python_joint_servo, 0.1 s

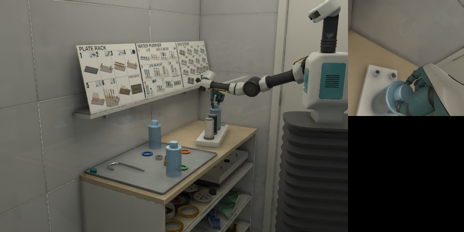R joints 61 23 31 -26 -100 98, 519 -566 200, 1 0 -100, -53 -85 0, 19, tips 19 25 125, 16 73 125, 7 45 63, -10 43 56, -22 42 51. Torso joints 425. Base. Camera 376 1602 654, 19 -95 -24, -98 -19 0
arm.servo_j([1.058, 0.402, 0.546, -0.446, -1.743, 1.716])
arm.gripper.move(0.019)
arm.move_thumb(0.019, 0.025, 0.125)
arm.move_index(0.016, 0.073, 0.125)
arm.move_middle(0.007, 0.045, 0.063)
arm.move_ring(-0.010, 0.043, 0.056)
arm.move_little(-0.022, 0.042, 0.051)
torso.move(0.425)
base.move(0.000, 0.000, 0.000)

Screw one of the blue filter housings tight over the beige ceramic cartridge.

arm.servo_j([1.017, 0.408, 0.619, -0.426, -1.761, 1.672])
arm.gripper.move(0.021)
arm.move_thumb(0.019, 0.023, 0.125)
arm.move_index(0.016, 0.076, 0.125)
arm.move_ring(-0.011, 0.043, 0.055)
arm.move_little(-0.022, 0.042, 0.050)
